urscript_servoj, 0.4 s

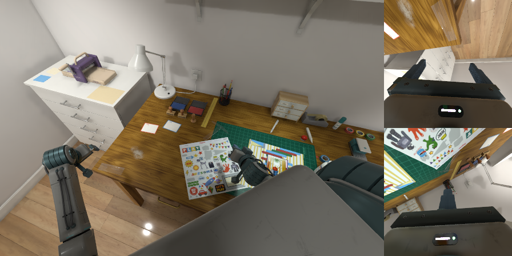R joints -31 27 122 -23 -41 -95, 420 -406 171, 82 -28 -49, 51 74 43, 0. L joints 17 0 94 0 -80 -157, 662 238 177, 52 0 -85, -33 92 -20, 110. Torso joints 880. Head -26 50. Camera 121 -34 836, 57 -28 -77, -43 -90 0
servoj([-0.5465, 0.4694, 2.1254, -0.3965, -0.7184, -1.6632]) # right
rq_move(255) # right
servoj([0.2976, -0.0028, 1.6446, -0.0031, -1.3947, -2.7456]) # left
rq_move(0) # left
set_torso([0.880])
set_head([-0.4487, 0.8780])

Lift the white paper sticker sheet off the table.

servoj([-0.3340, 0.3618, 2.0607, -0.1796, -0.9560, -1.6442]) # right
